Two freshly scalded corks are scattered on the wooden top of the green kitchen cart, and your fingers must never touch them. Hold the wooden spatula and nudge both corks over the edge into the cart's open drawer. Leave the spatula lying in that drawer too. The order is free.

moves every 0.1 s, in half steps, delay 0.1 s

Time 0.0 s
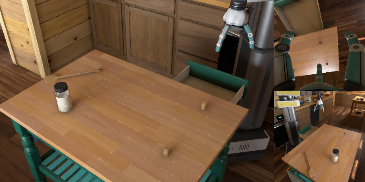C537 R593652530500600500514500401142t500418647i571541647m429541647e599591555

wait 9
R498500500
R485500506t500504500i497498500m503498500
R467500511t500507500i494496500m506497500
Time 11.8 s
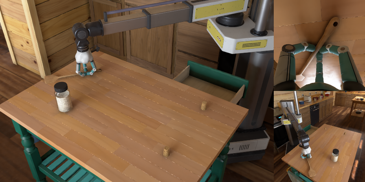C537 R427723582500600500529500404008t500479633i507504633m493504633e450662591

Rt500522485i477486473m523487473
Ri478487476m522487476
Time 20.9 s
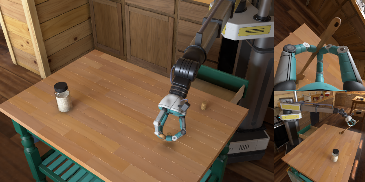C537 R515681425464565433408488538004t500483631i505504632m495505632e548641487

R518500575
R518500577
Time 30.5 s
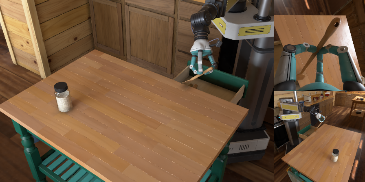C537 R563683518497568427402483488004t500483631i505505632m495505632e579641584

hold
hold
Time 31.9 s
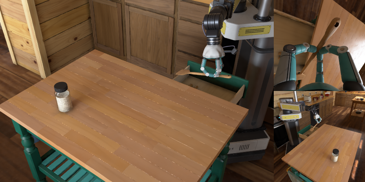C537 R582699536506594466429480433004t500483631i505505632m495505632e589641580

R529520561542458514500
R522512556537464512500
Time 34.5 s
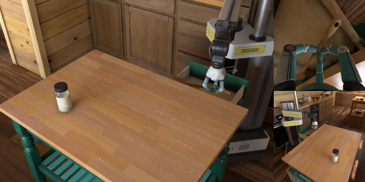C537 R589733552500600500458500409004t500483631i505505632m495505632e597670576

R500558500e500546500
R500558500e500546500
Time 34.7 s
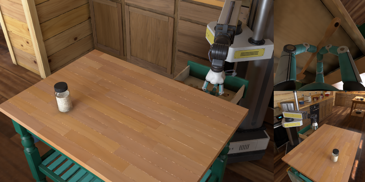C537 R589738552500600500458500409004t500483631i505505632m495505632e597675576

R500558500e500546500
R500558500e500546500
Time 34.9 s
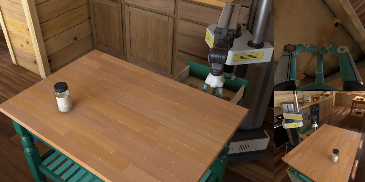C537 R589743552500600500458500409004t500483631i505505632m495505632e597680576

R500554500e500546500
R500546500e500546500
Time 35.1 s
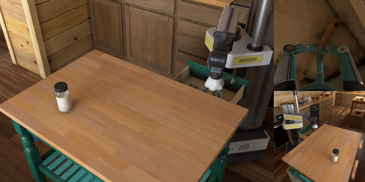C537 R589748552500600500458500409004t500483631i505505632m495505632e597685576

R500532500e500532500
R500514500e500514500
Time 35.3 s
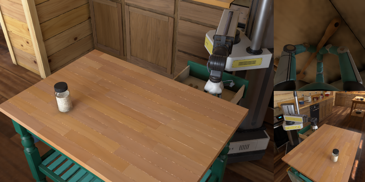C537 R589753552500600500458500409004t500483631i505505632m495505632e597690576

hold
hold
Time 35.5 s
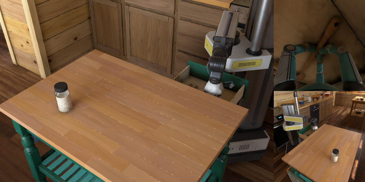C537 R589753552500600500458500409004t500483631i505505632m495505632e597692576

Rt500518488i479486477m521486477
Rt500512493i488492486m512491486
Rt500501499i504501497m496501497
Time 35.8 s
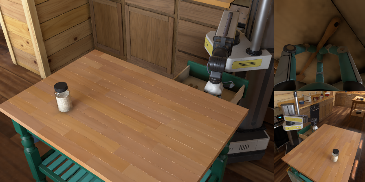C537 R589753552500600500458500409004t500483631i505505632m495505632e597692576

Rt500494501i514506501m486506501
Ri514506502m486506502
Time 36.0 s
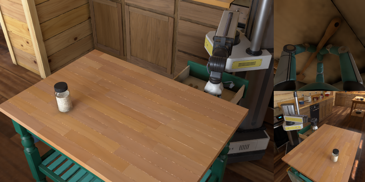C537 R589753552500600500458500409007t500483631i507506630m494506630e597692576

Rt500493502i513505503m487505503
Rt500497501i505503501m494503501
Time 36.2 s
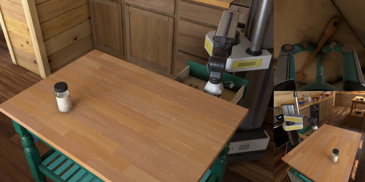C537 R589753552500600500458500409024t500478632i517510632m484510632e597692576

Rt500499500m498501500
Rt500501500
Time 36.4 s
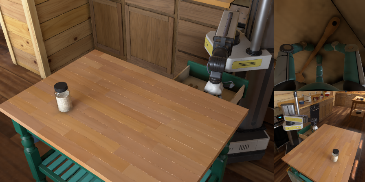C537 R589753552500600500458500409030t500476633i520512633m480512633e597692576

hold
Rt500501500
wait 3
R500492500e500494500
R500482500e500482500
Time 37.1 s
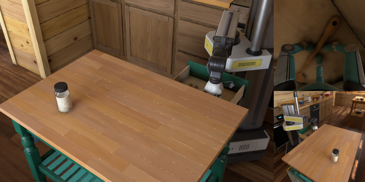C537 R589753552500600500458500409030t500477633i520512633m480512633e597692576

R500468502e500470500
R500458502e500460500
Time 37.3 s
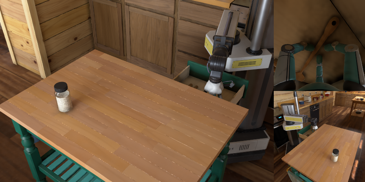C537 R589751552500600500458500409030t500477633i520512633m480512633e597689576

R500448500e500454500
R500440500e500454498
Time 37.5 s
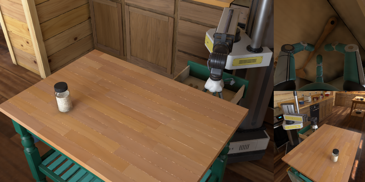C537 R589748552500600500458500409030t500477633i520512633m480512633e597686576

R500440500e500454500
R500442500e500454500
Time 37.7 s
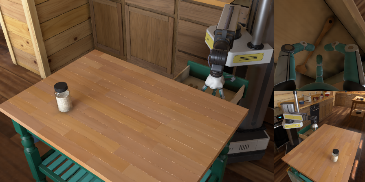C537 R589743552500600500458500409030t500477633i520512633m480512633e597681576

R500440500e500454500
R500442500e500454500
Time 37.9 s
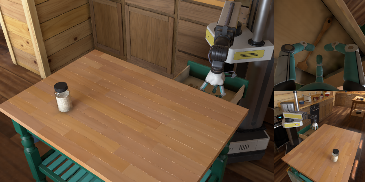C537 R589738552500600500458500409030t500477633i520512633m480512633e597676576

R500442500e500454500
R500440500e500454500
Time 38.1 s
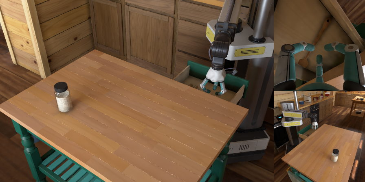C537 R589733552500600500458500409030t500477633i520512633m480512633e597671576

R500442500e500454500
R500440500e500454500
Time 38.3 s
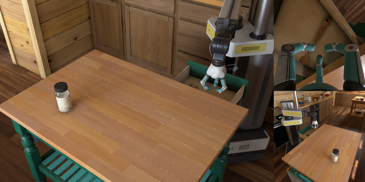C537 R589728552500600500458500409030t500477633i520512633m480512633e597666576

R500440500e500454500
R500442500e500454500
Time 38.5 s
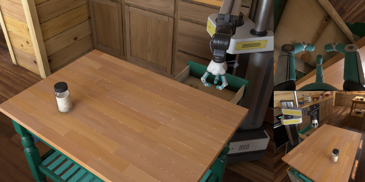C537 R589723552500600500458500409030t500477633i520512633m480512633e597661576

R500440500e500454500
R500442500e500454500
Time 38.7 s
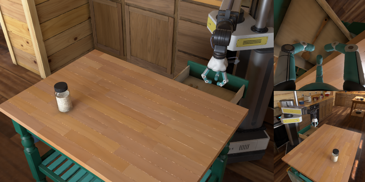C537 R589718552500600500458500409030t500477633i520512633m480512633e597656576

R500446500e500454500
R500454500e500454500
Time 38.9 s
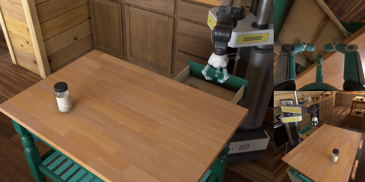C537 R589713552500600500458500409030t500477633i520512633m480512633e597651576

R498466500e500466500
hold
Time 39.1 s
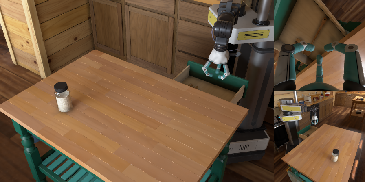C537 R589708552500600500458500409030t500477633i520512633m480512633e597646576

R500498500
hold
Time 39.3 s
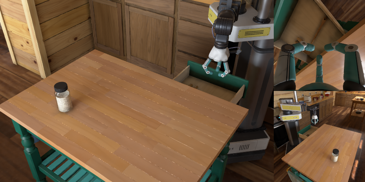C537 R589706552500600500458500409030t500477633i520512633m480512633e597644576

hold
hold
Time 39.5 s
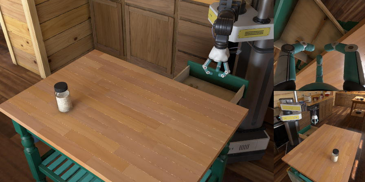C537 R589706552500600500458500409030t500477633i520512633m480512633e597644575

hold
hold
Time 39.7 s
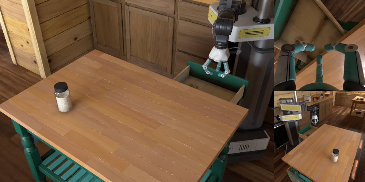C537 R589706552500600500458500409030t500477633i520512633m480512633e597644576

hold
hold
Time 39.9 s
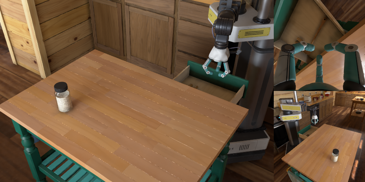C537 R589706552500600500458500409030t500477633i520512633m480512633e597644576

hold
hold
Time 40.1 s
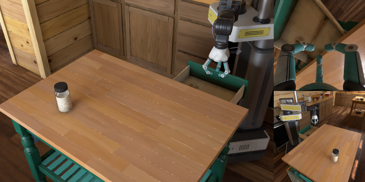C537 R589706552500600500458500409030t500477633i520512633m480512633e597644576

done
